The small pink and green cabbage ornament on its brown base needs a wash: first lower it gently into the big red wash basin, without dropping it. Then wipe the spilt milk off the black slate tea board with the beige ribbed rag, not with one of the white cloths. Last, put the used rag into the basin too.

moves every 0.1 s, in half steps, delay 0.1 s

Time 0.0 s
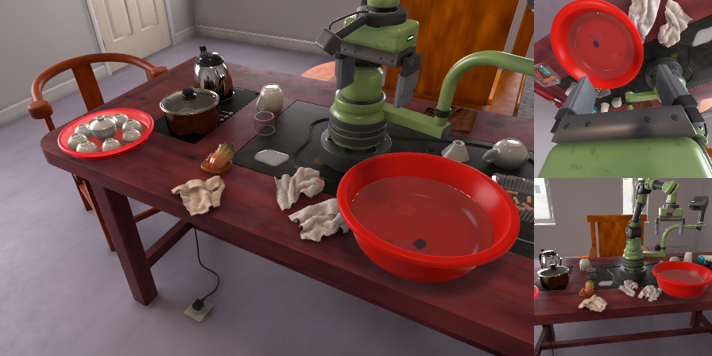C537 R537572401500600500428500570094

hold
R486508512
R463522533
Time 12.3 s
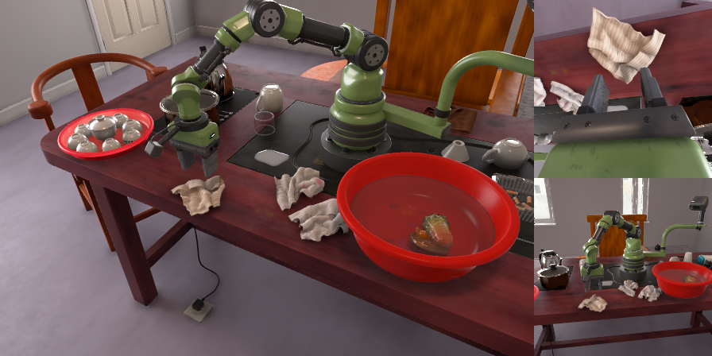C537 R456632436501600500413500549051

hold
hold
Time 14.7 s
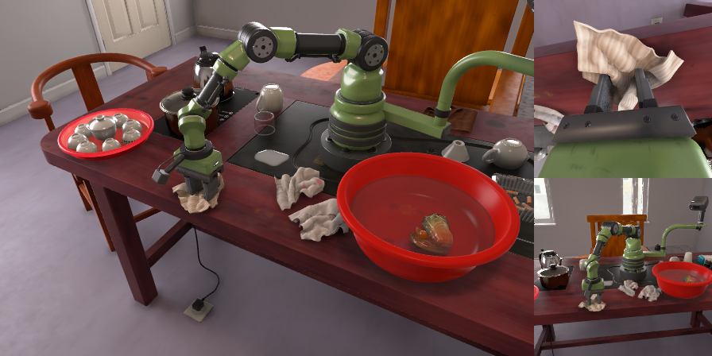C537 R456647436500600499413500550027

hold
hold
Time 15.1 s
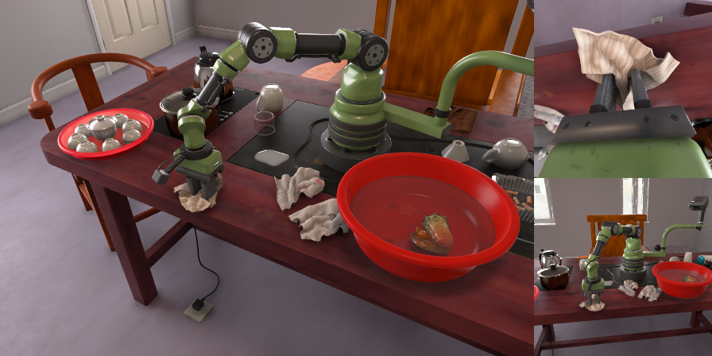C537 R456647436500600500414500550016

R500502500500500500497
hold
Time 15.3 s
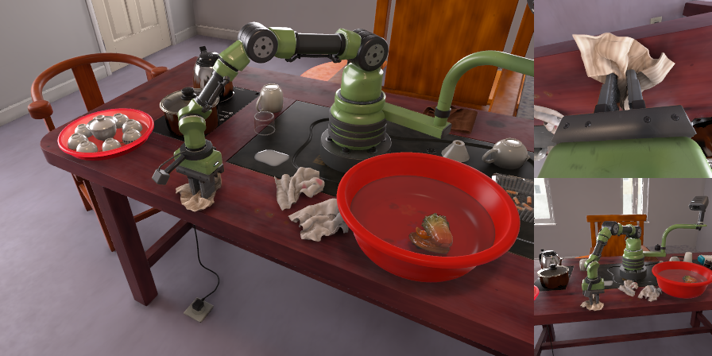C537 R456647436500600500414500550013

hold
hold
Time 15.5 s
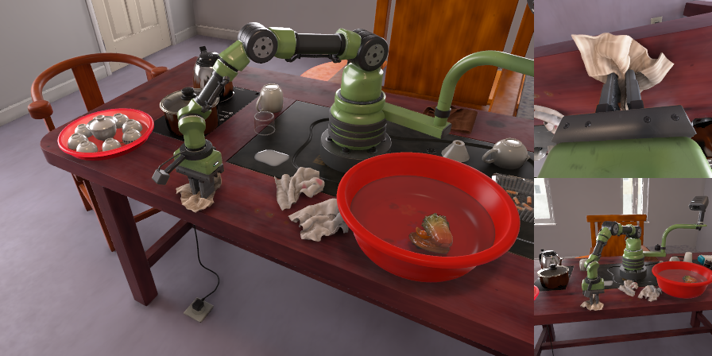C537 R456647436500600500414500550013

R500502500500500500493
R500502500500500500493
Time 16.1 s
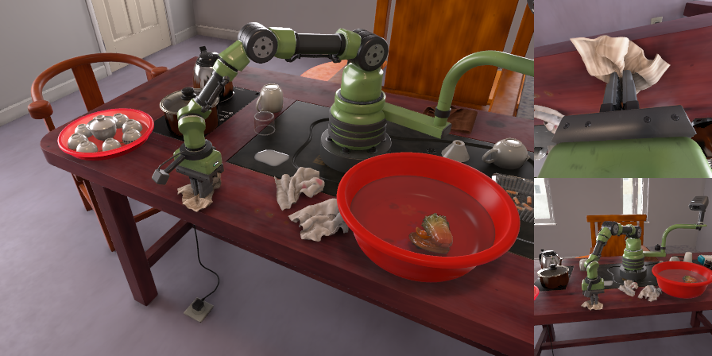C537 R456647436500600500414500550005

hold
hold
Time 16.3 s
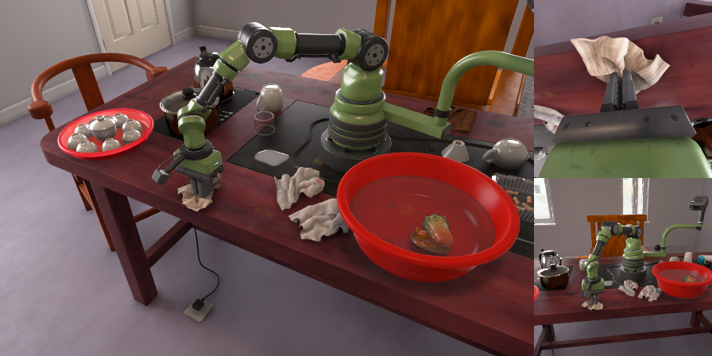C537 R456647436500600500414500550004

hold
hold
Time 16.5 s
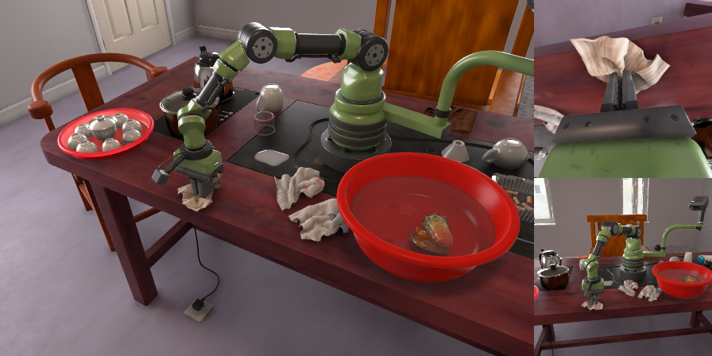C537 R456647436500600499414500550004

R503484501
R503452501502500495500
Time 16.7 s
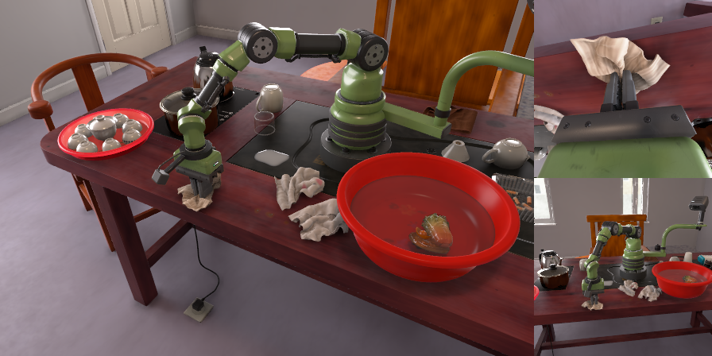C537 R456647436500600499414500550004

R510418506502500490500
R521394518500500487500
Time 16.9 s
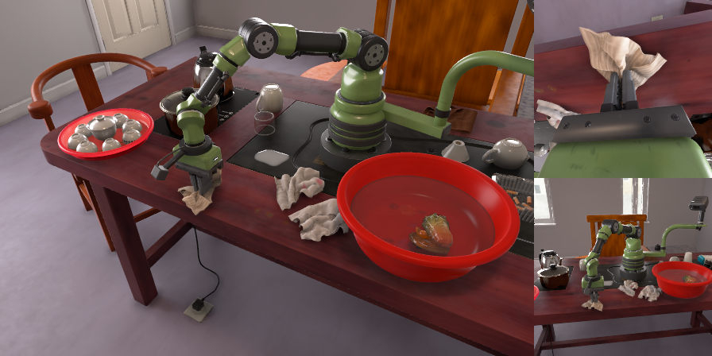C537 R456643436501600500414501550004

R543400538500500484500
R567426562500500484500
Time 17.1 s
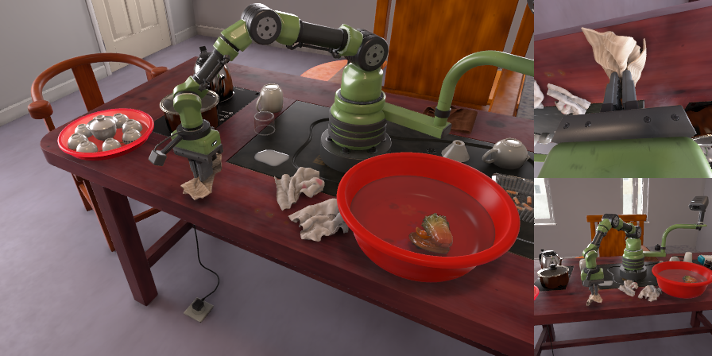C537 R458633438505600500414505550004

R585458579500500484500
R597484589502500483500
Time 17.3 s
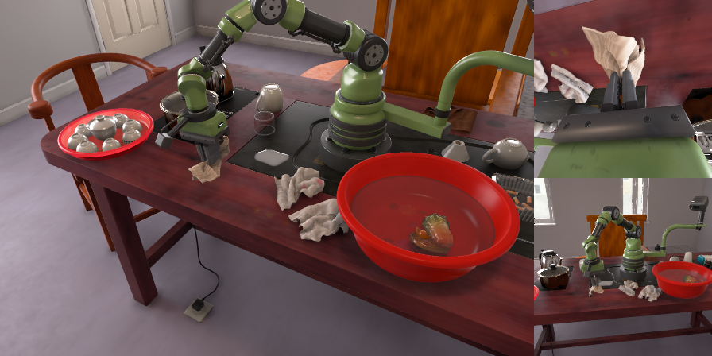C537 R464627443510600500414508550004

R601498591502500483500
R602504593501500481500
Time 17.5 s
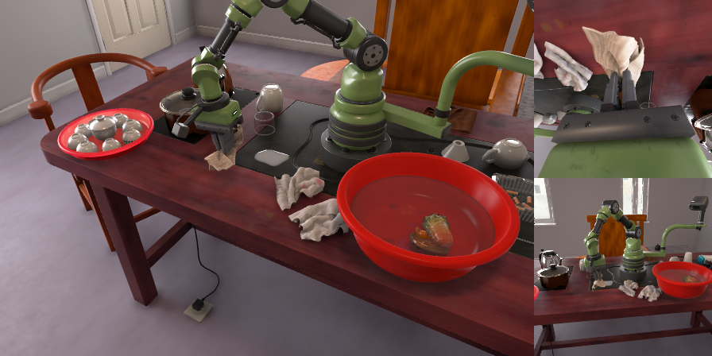C537 R472626451514599500414512550004

R598506591500500484500
R593508586500500484500
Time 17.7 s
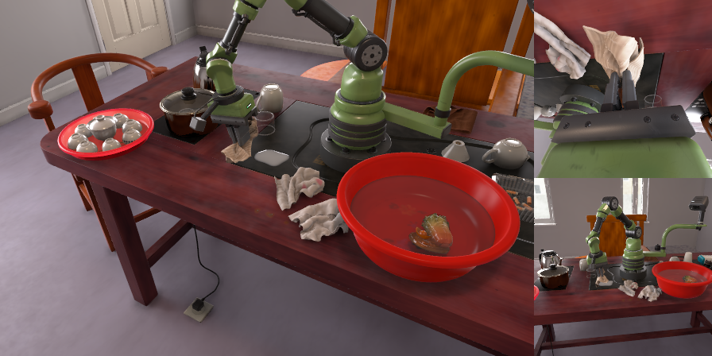C537 R481626459519598500415516550004

R579512571502500487500
R560518554502500490500
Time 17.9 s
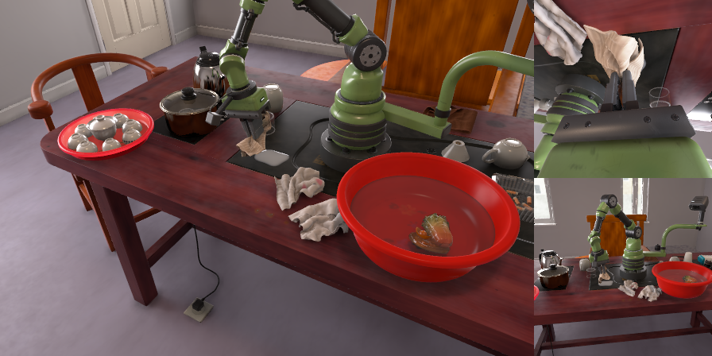C537 R489627467523597500416519550004

R538518534
hold
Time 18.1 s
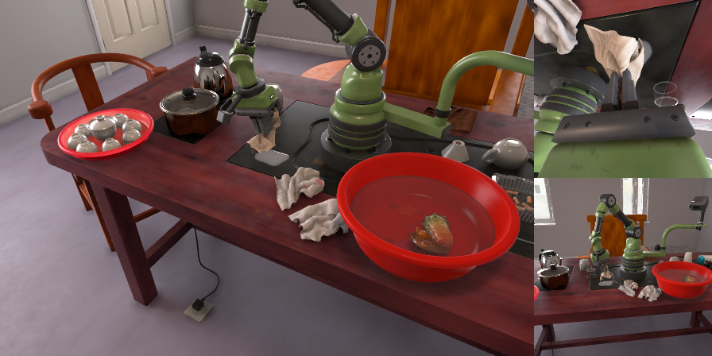C537 R494628471525597501416521550004

R508506507
hold
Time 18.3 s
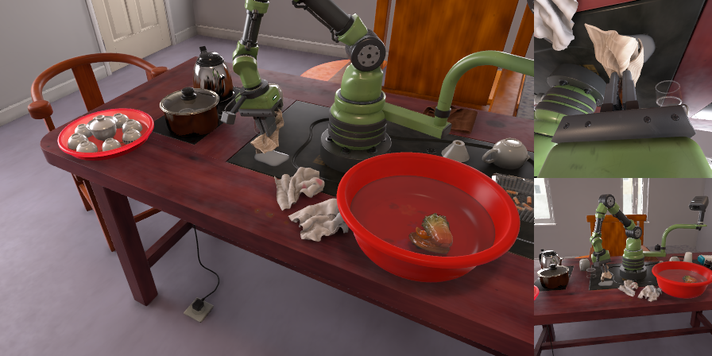C537 R495629472525597501416521550004

hold
R500500500
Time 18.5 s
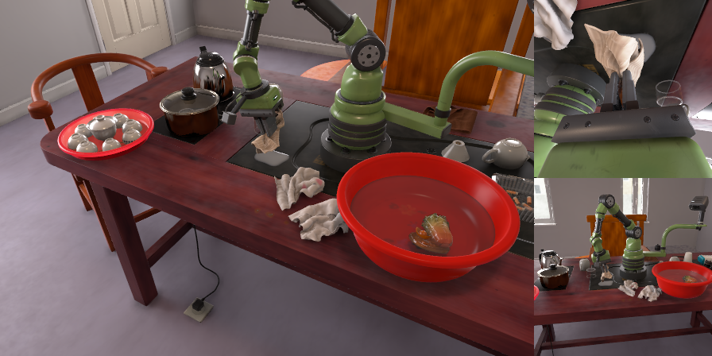C537 R495630472525597501416521550004

hold
R500506500
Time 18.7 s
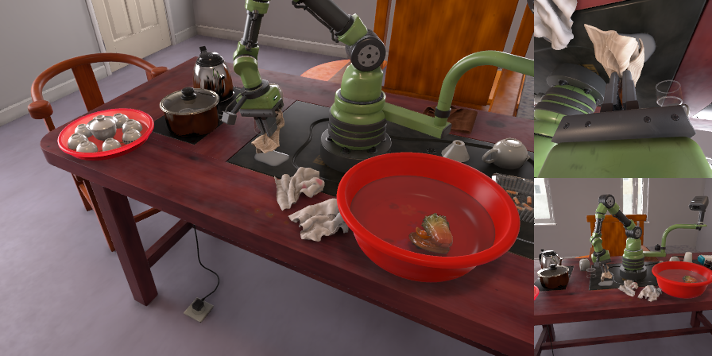C537 R495630472526597501416521550004

R500526500
R500546500
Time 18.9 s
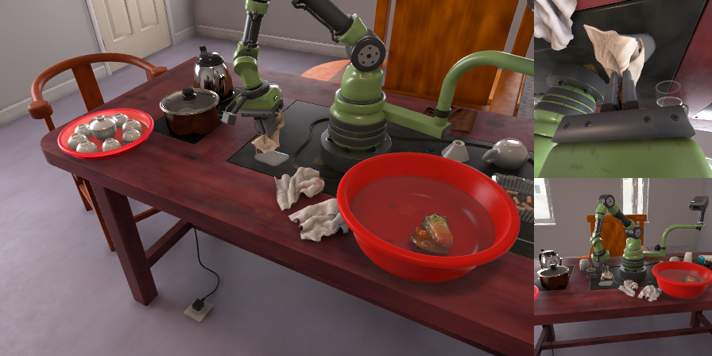C537 R495630472525597501416521550004

R500558500
R500558500
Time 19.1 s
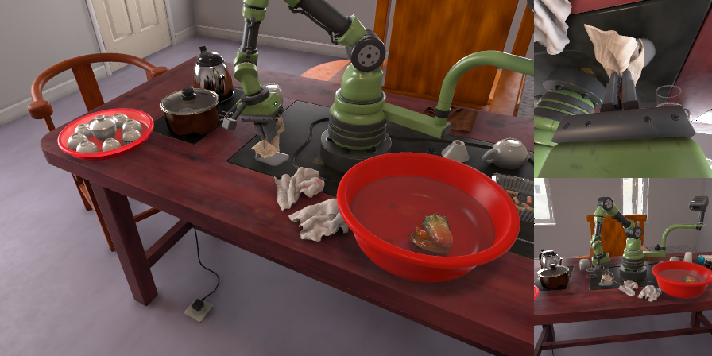C537 R495635472526597501416522550004

R498552501
R500542500
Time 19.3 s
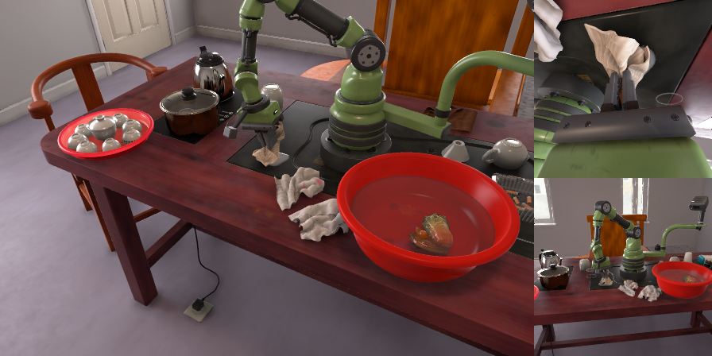C537 R495640472526597501416522550004

R501526497
R503512496
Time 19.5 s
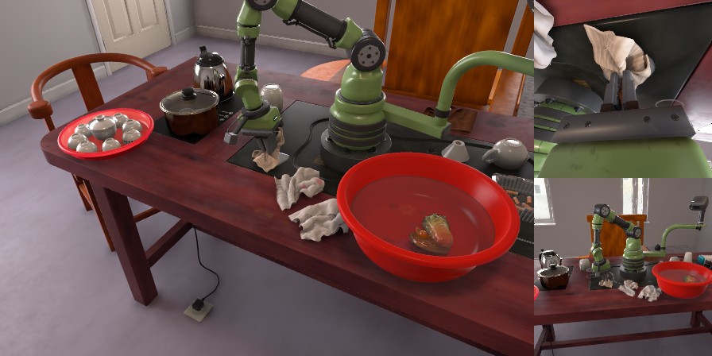C537 R495643472526597501416522550004

R504506495
R508504498
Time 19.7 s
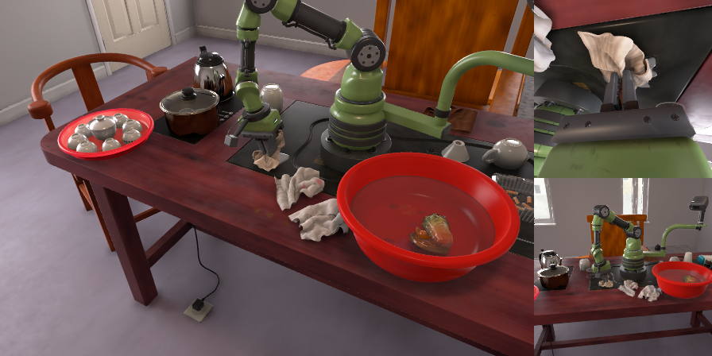C537 R495644472525597501416521550004

R511504503
R508504507
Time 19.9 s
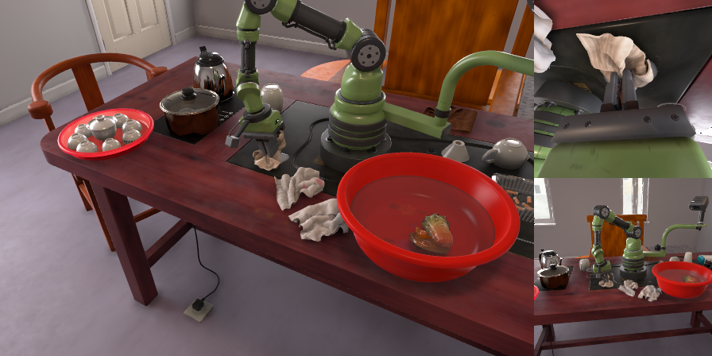C537 R496645472525597501416521550004

R502502512
R492502515
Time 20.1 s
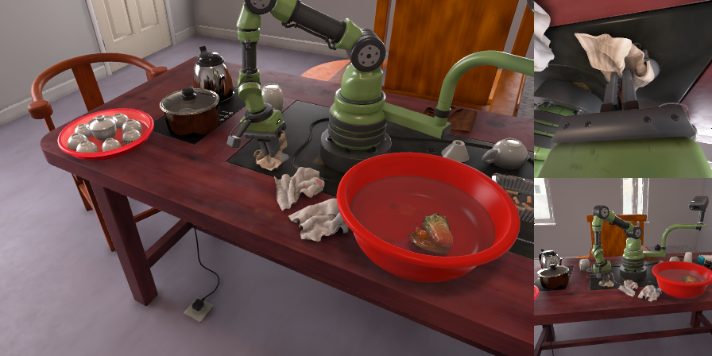C537 R497645473525597501416522550004

R484500513
R479500507
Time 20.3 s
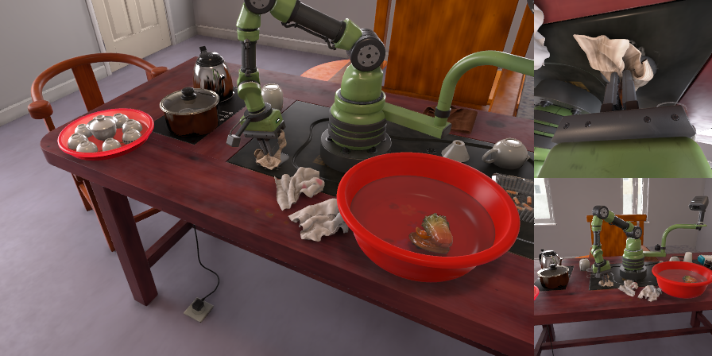C537 R496645474525597501416522550004

R479500500
R482502492
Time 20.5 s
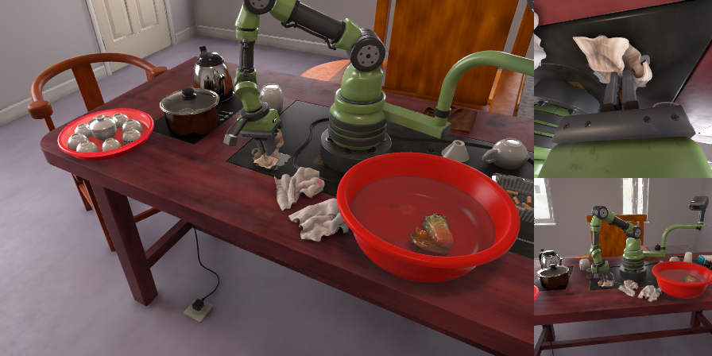C537 R494645475526597501416522550004

R488502486
R497502481
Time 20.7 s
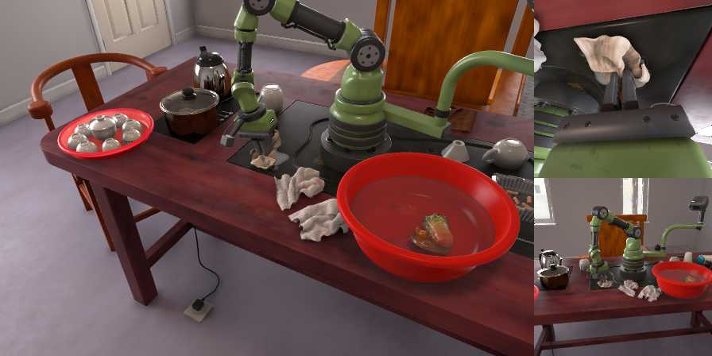C537 R493645474526597501416521550004

R507500478
R516500480
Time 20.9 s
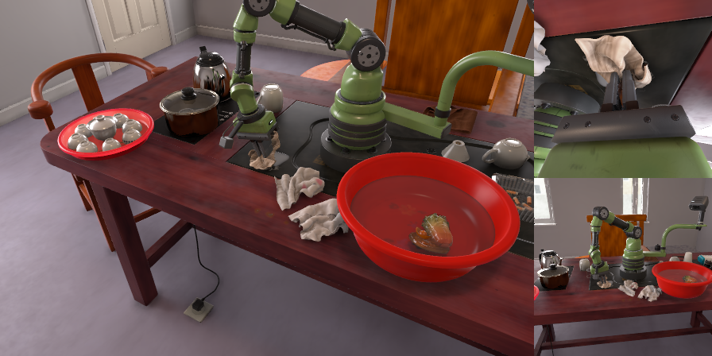C537 R492645472525597501416521550004

R526500484
R530500493
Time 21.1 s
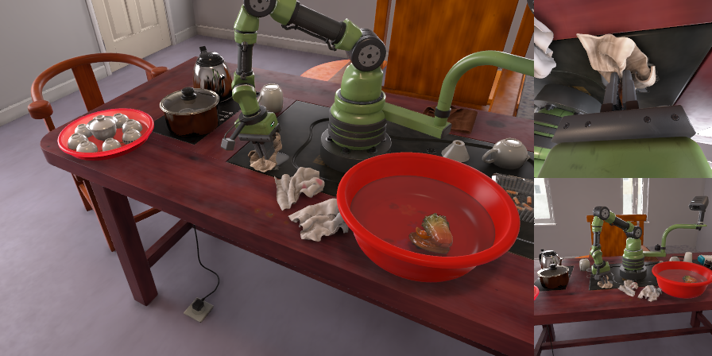C537 R494645470525597501416521550004

R530500502
R524500510
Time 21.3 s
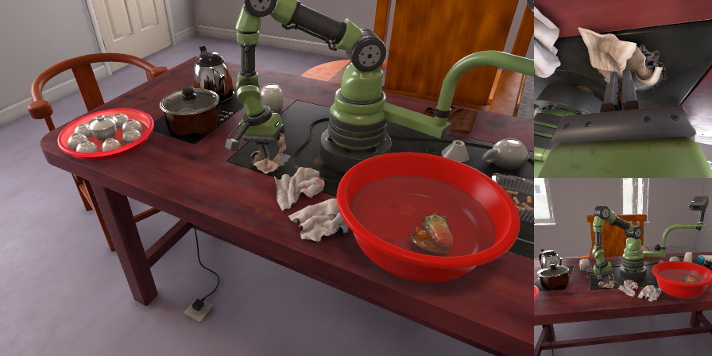C537 R497645470525597501416521550004

R515502519
R502502526
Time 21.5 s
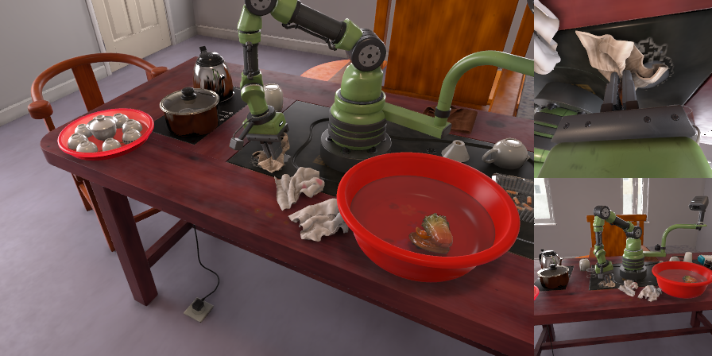C537 R499645471525597501416521550004

R490502528
R476500524
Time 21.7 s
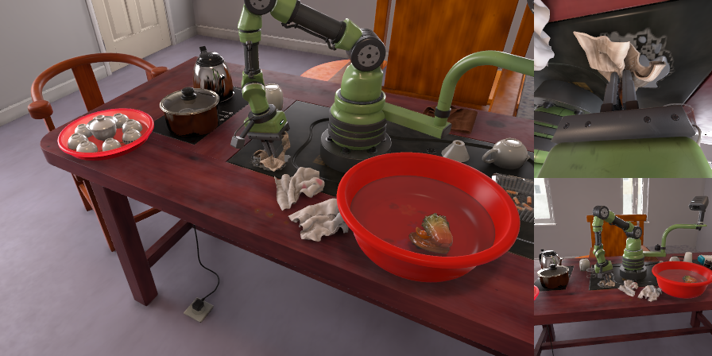C537 R499646473525597501416522550004

R468500517
R464500508
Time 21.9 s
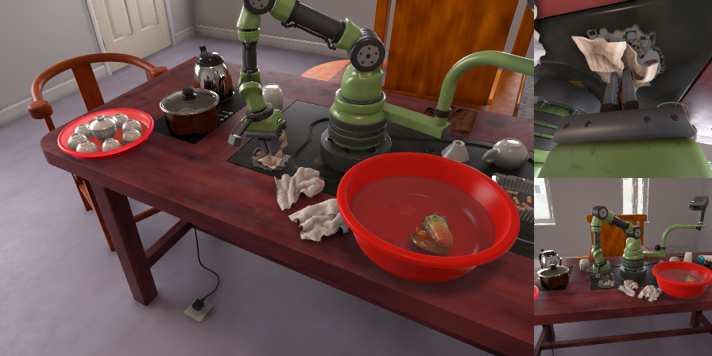C537 R496646475526597501416522550004

R466502496
R474502485
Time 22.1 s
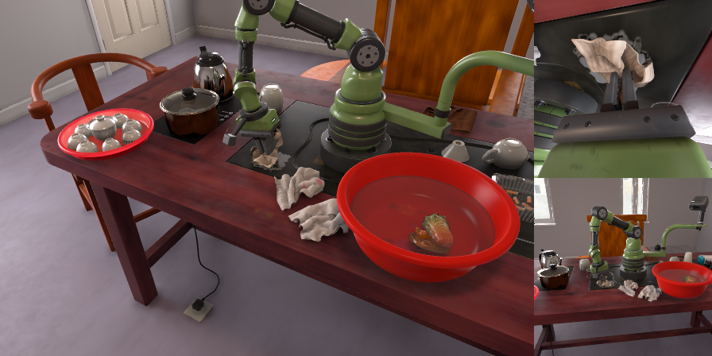C537 R492646476526597501416522550004

R486502474
R501500468
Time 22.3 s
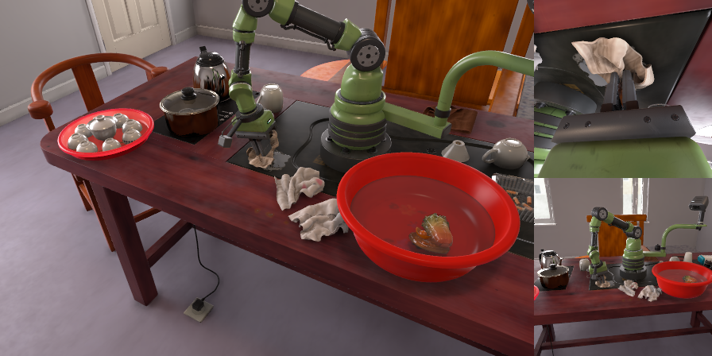C537 R491646474526597501416522550004

R516500466
R531500472
